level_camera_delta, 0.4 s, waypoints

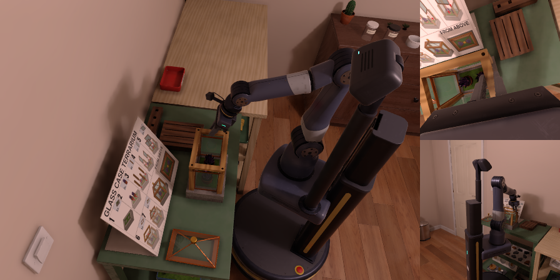R 58 929 823, -38 92 5, 12 0 99, 19. Base. Camera 1143, 4 77 64, 100 -5 0

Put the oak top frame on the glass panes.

R501504500499500501481 B500500500
